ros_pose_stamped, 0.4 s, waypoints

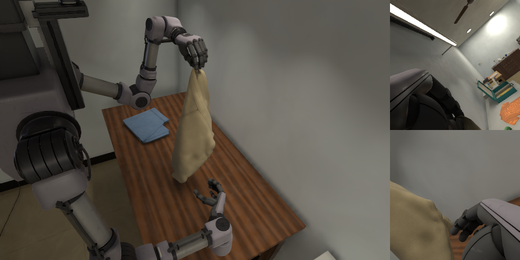R 459 -179 251, -25 96 -10, 97 25 -2, 62, tips 15 8 125, 24 86 126, 5 85 125, -14 86 122, -35 82 111. L 513 40 667, 12 -63 -77, -8 76 -64, 0, tips 17 -47 121, 21 -58 125, 5 -56 125, -11 -52 122, -29 -53 109. Base. Camera 149 -645 1015, 37 67 -64, 89 -45 4
right_pose: {position: {x: 0.4594, y: -0.1786, z: 0.2509}, orientation: {x: -0.458, y: -0.581, z: -0.406, w: 0.536}}
right_gripper: {position: 0.0624}
right_thumb: {thumb_x: 0.0152, thumb_y: 0.0079, thumb_z: 0.1246}
right_index: {index_x: 0.0240, index_y: 0.0856, index_z: 0.1257}
right_middle: {middle_x: 0.0050, middle_y: 0.0851, middle_z: 0.1253}
right_ring: {ring_x: -0.0143, ring_y: 0.0860, ring_z: 0.1218}
right_little: {little_x: -0.0354, little_y: 0.0822, little_z: 0.1109}
left_pose: {position: {x: 0.5126, y: 0.0397, z: 0.6674}, orientation: {x: -0.056, y: 0.938, z: -0.338, w: 0.044}}
left_gripper: {position: 0.0000}
left_thumb: {thumb_x: 0.0167, thumb_y: -0.0465, thumb_z: 0.1211}
left_index: {index_x: 0.0214, index_y: -0.0579, index_z: 0.1254}
left_middle: {middle_x: 0.0050, middle_y: -0.0564, middle_z: 0.1245}
left_ring: {ring_x: -0.0112, ring_y: -0.0522, ring_z: 0.1217}
left_little: {little_x: -0.0294, little_y: -0.0535, little_z: 0.1093}
base: {forward: 0.0000, left: 0.0000, turn_left: 0.000}

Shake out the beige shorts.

right_pose: {position: {x: 0.4636, y: -0.1785, z: 0.2543}, orientation: {x: -0.430, y: -0.595, z: -0.385, w: 0.559}}
right_gripper: {position: 0.0623}
right_thumb: {thumb_x: 0.0153, thumb_y: 0.0078, thumb_z: 0.1246}
right_index: {index_x: 0.0238, index_y: 0.0856, index_z: 0.1257}
right_middle: {middle_x: 0.0050, middle_y: 0.0853, middle_z: 0.1253}
right_ring: {ring_x: -0.0144, ring_y: 0.0862, ring_z: 0.1217}
right_little: {little_x: -0.0364, little_y: 0.0854, little_z: 0.1092}
left_pose: {position: {x: 0.4827, y: 0.0406, z: 0.6683}, orientation: {x: 0.041, y: 0.931, z: -0.361, w: 0.031}}
left_thumb: {thumb_x: 0.0192, thumb_y: -0.0690, thumb_z: 0.1089}
left_index: {index_x: 0.0204, index_y: -0.0407, index_z: 0.1178}
left_middle: {middle_x: 0.0050, middle_y: -0.0484, middle_z: 0.1207}
left_ring: {ring_x: -0.0113, ring_y: -0.0521, ring_z: 0.1217}
left_little: {little_x: -0.0296, little_y: -0.0534, little_z: 0.1093}
